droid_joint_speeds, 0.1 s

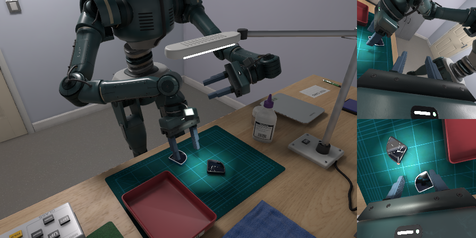R joints 44 40 -48 94 -135 86 42, 542 -252 48, 32 -2 -95, -8 -100 0, 65. L joints 57 -5 -30 43 -85 105 118, 474 -79 171, -58 -75 -32, -80 45 40, 48. Torso joints 475. Camera 963 -658 535, -63 56 -54, 68 73 -3

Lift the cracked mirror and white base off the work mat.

[0.25, -0.42, -0.06, -0.49, -0.28, 0.24, 0.55, 0.40, 0.12, -0.03, -0.03, -0.16, 0.02, 0.14, 0.00, 0.56, 0.000]
